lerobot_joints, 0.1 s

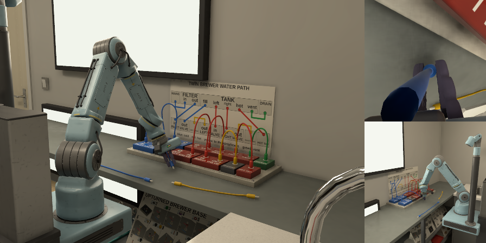R joints -27 33 -23 124 -41 27 -12, 497 -14 26, 15 -40 -90, 67 -62 39, 12. Torso joints 536. Base. Camera -575 -856 474, 79 58 -19, 59 -81 2
{"j1.pos": -27.2, "j2.pos": 32.7, "j3.pos": -23.3, "j4.pos": 124.3, "j5.pos": -40.8, "j6.pos": 26.6, "j7.pos": -12.4, "grip.pos": 17, "t1.pos": 536.0, "forward.pos": 0.0, "left.pos": 0.0, "turn_left.pos": 0.0}

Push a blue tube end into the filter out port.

{"j1.pos": -25.1, "j2.pos": 28.5, "j3.pos": -20.5, "j4.pos": 122.0, "j5.pos": -39.5, "j6.pos": 30.3, "j7.pos": -16.8, "grip.pos": 1, "t1.pos": 536.1, "forward.pos": 0.0, "left.pos": 0.1, "turn_left.pos": 0.0}
